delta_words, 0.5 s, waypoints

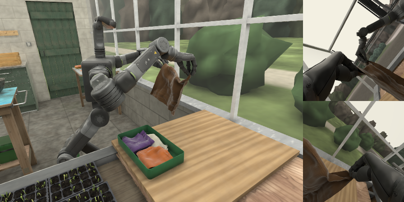R 180 200 891, 36 91 18, 83 -41 38, 0, tips 13 40 125, 22 50 126, 3 51 125, -12 47 122, -27 49 109. L 65 200 1086, 64 45 -62, -2 82 57, 0, tips 14 -39 125, 21 -48 125, 4 -48 126, -13 -47 122, -28 -49 109. Base. Camera 1379, -1 36 93, 100 4 0

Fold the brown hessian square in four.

R up 3t503515495i499492497m501497498l500500500 L right 1 up 3 near 1 tipaway 7 cw 6 tipright 17t502487496i499505498m500505498r500500500 B500500500
